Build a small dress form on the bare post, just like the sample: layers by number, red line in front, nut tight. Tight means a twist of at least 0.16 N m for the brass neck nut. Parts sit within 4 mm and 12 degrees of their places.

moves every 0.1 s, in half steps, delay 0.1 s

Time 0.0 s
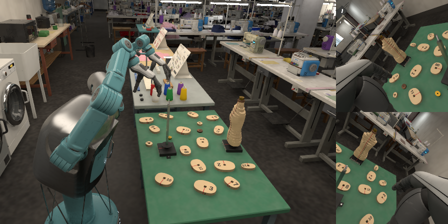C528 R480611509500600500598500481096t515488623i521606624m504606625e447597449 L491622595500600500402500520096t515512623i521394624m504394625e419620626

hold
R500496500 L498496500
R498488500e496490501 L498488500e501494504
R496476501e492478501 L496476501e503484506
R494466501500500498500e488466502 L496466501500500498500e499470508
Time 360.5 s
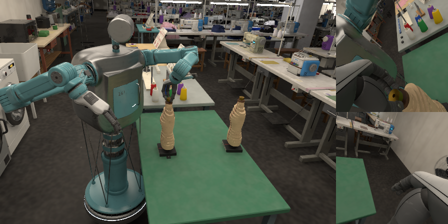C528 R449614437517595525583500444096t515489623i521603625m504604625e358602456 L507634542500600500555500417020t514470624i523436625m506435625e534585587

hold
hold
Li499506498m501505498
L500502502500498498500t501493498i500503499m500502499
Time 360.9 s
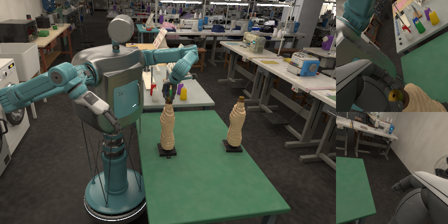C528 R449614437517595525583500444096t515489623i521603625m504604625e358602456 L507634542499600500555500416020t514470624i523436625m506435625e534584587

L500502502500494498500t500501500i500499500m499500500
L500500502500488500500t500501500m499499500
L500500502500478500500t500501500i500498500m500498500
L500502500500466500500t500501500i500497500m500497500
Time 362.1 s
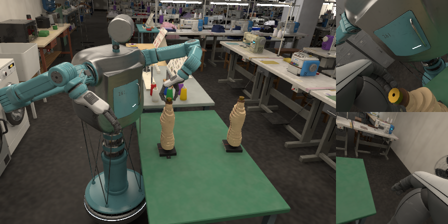C528 R449614437517595525583500444096t515489623i521603625m504604625e358601456 L507634543501600501592499539037t515480624i524428625m506427625e540580618

L500500500498394500500e480454580
L500500500498398500500
L500498500498410500500e463426540
L498498500498424502500
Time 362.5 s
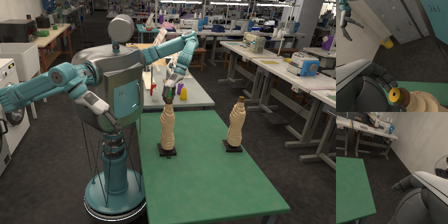C528 R449614437517595525583500444096t515489623i521603625m504604625e358602456 L507634543501600500543500590037t515480624i524428625m506427625e534569631

L498498500500432502500e448410497
L498500500500434500500e445416485
L500500500500436500500e464446483
L500500500500440500500e492486485
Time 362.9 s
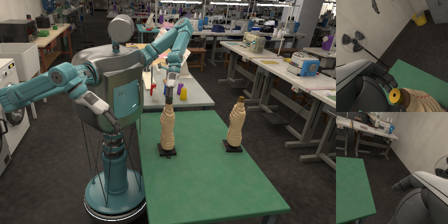C528 R449614437517595525583500444096t515489623i521603625m504604625e358602456 L507634543500600500498500600037t515480624i524428625m506427625e525554629

L502498500500438500500e512510483
L500500500500422500500e517516462
L500500498500402500500
L500500498500392500500
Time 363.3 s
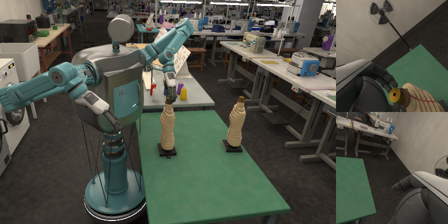C528 R449614437517595525583500444096t515489623i521603625m504604625e358602456 L507634543500600501445499584037t515480624i524428625m506427625e527554621

L498498498500390500500e451454391
L500498500500388498500
L500500500500388498500e457488394
L500502500500388500500
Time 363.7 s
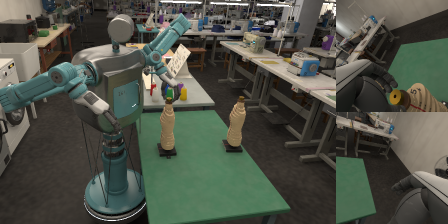C528 R449614437517595525583500444096t515489623i521603625m504604625e358602456 L507634543500600500402500520037t515480624i524428625m506427625e517548599

L498502500502388500500
L498500500502390500500
L498500500502390500500
L500500500500390500500
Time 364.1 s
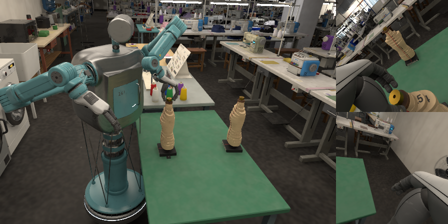C528 R449614437517595525583500444096t515489623i521603625m504604625e358602456 L507634543500600500418500443037t515480624i524428625m506427625e512550585

L500502502502392500500t500499500e453492458
L500502502502402500500t500493500i500506500m500506500e416466461
L498498498500414498500t500492500i500507500m500508500e408466464
L499498496498436500500t501496500i500501500m500501500e435482474
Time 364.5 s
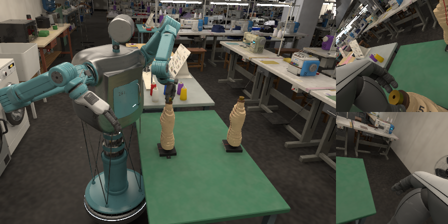C528 R449614437517595525583500444096t515489623i521603625m504604625e358602456 L507634543500600501476501403028t515475624i524432625m506432625e498547576

L500498498498460500500t501491498i500503499m500503499e462492483
Lt502483496i499507499m500506498
L500500502500500500500t501483495i499509498m500508498
L500500502500514502500m500507498e507500505
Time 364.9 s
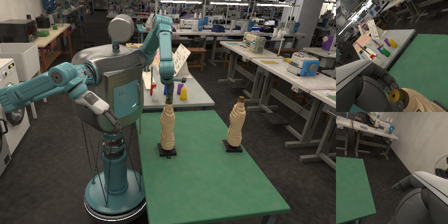C528 R449614437517595525583500444096t515489623i521603625m504604625e358601456 L507634542501600500493500400021t516471624i523435625m506434624e494546574

L500500502500528502500t501484495i499507498m500507498e517500510
L499502504502548500500e534504520
L499502504502570500500e551508529
L499502504500590500500t500483495e570518537
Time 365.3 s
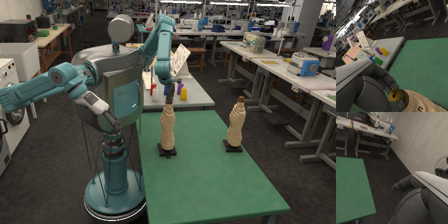C528 R449614437517595526583500444096t515489623i521603625m504604625e358602456 L507634542500600501462501408020t516471624i523436624m506435624e500547578

L500500502498604500500e569516543
L502500502498612500500
L502500502500614500500
L502500502500612500500
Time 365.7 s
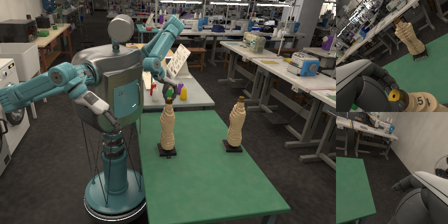C528 R449614437517595525583500444096t515489623i521603625m504604625e358602456 L507634542500600500408500460020t516471624i523436624m506435624e510547587

L502502502500612500500e559514574
L502500502500614500500
L504500502500614500500
L504500502500612500500e559536610
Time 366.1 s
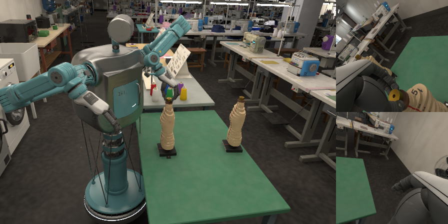C528 R449614437517595525583500444096t515489623i521603625m504604625e358602456 L507634542500600500408499539020t517471624i523436624m506435624e522551604

L504502502498612500500
L504502502498608500500e542552612
L504502502498604500500
L504500501500596500500
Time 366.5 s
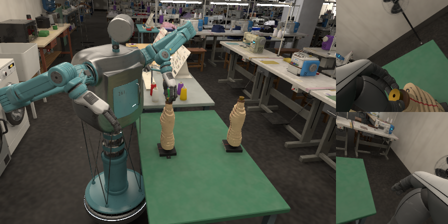C528 R449614437517595525583500444096t515489623i521603625m504604625e358601456 L506634543500600500460500592020t517471624i523435625m507435624e531561626

L504502501500586500500t498483495
L504502499498580500500
L504500499498580500500e528568518
L504500499498582502500e538596505
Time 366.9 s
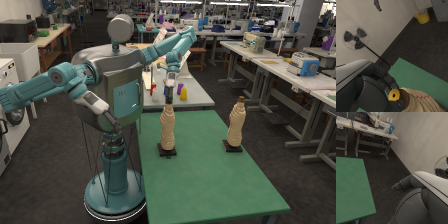C528 R449614437517595525583500444096t515489623i521603625m504604625e358601456 L506634543501600500519499598020t517470624i523435625m507435624e535571633

L504502499500584502500e538604485
L504502499500594500500e531592462
L502502498500606500500
L502502498500612502500t497485495
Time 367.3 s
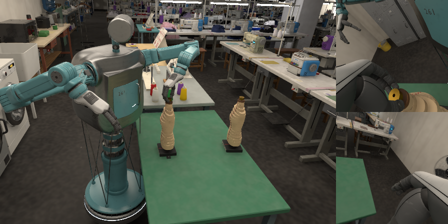C528 R449614437517595525583500444096t515489623i521603625m504604625e358602456 L507634543501600501575499566020t516470624i523435625m507434625e541589626

L502500498500614502500e506526408
L500500498498614500500
L500500498498614500500e489506398
L500500498500614500500e480494401
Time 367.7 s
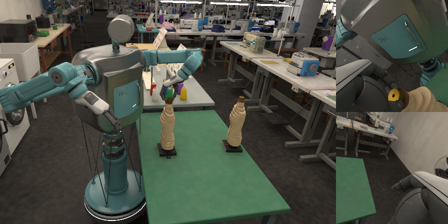C528 R449614437517595525583500444096t515489623i521603625m504604625e358602456 L507634543500600499600500491020t515470624i523435625m507434625e541593606

L498500498502612500500e474486406
L498500498500600500500e472482418
L498500500500586500500t501484495m499508497e473470440
L498500500500564498500e477462461
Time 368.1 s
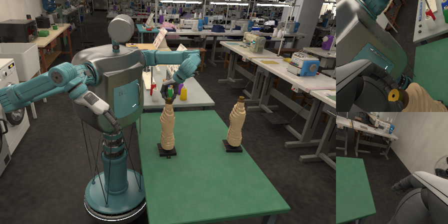C528 R449614437517595525583500444096t515489623i521603625m504604625e358602456 L507634543499600500570500428020t514470624i523436625m506434625e536589590

L498500500500542498500e481462475
L498500500500522500500
hold
hold
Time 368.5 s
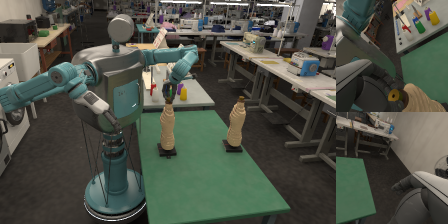C528 R449614437517595525583500444096t515489623i521603625m504604625e358601456 L507634542500600500555500416020t515470624i523436625m506435624e534584587

hold
Lt500487496i500505499m500506498
L498502502500498500500t500495499i500502500m500502500
L498502502500494500500t500501500i500499500m500499500
L498502500500488500500t500501500
L500502500500478500500t500501500i500498500m500498500
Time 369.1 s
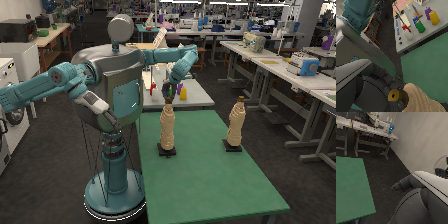C528 R449614437517595525583500444096t515489623i521603625m504604625e358602456 L507634543500600500557500418023t515472624i524435625m506434625e534585588

L500500500500464500500t500501500i500497500m500497500e508494519
L500500500500444500500t500506500i500494500m500495500
L500500500500426500500t500507500
L502500502500408500500t500505500e523498573
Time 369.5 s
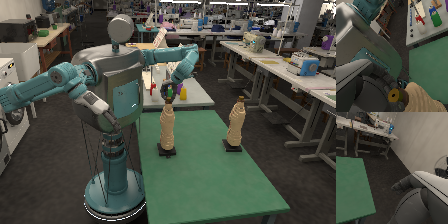C528 R449614437517595525583500444096t515489623i521603625m504604625e358602456 L507634542500600500580500440030t515476624i524431625m506430625e537584594

L502500502500396500500i500498500m501498500
L500498502500392500500e516484597
L500500500500390500500
L500500498498390500500e499474603
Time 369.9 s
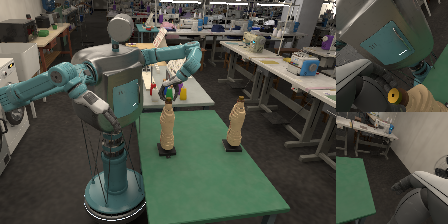C528 R449614437517595525583500444096t515489623i521603625m504604625e358601456 L507634543501600501600499509036t515479624i524428625m507427625e540582613

L500500500498390500500
L500498500498394500500e480454580
L500498500498398500500
L498498500498410502500e463426540
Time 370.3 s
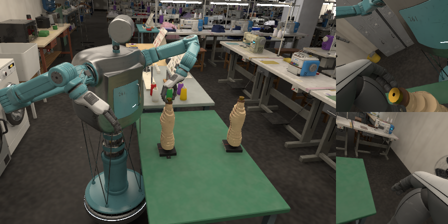C528 R449614437517595525583500444096t515489623i521603625m504604625e358602456 L507634542501600501564499577036t515479624i524428625m507427625e536572629

L498498500498424502500
L500500500500430500500
L500500502500434500500
L500500502500438500500e460444483
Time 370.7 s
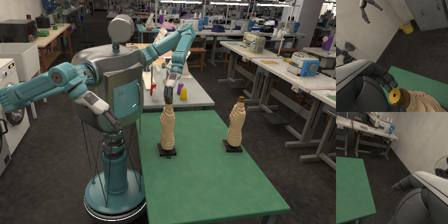C528 R449614437517595525583500444096t515489623i521603625m504604625e358602456 L507634543500600500514500599036t515479624i524428625m507427625e526554630

L500500500500440500500e492488487
L502500498500440500500e514514484
L502500498500426500500e520518466
L500498498500406500500
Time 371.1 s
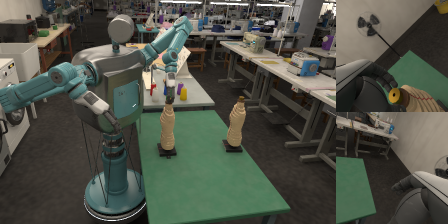C528 R449614437517595525583500444096t515489623i521603625m504604625e358602456 L507634543500600501471500596036t515479624i524428625m507427625e526554626

L498498498498392500500
L498500498500388500500
L500500500500388500500e444462388
L500500500500388500500e453484395
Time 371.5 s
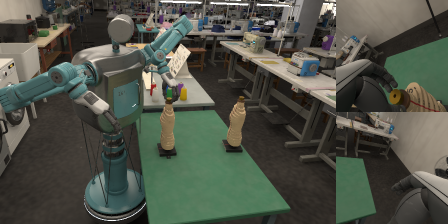C528 R449614437517595525583500444096t515489623i521603625m504604625e358602456 L507634542499600500413500549036t515479624i524428625m507427625e519548605

L500500500502388498500e468506403
L498502500502388500500
L498502500502390500500
L498502502500390500500
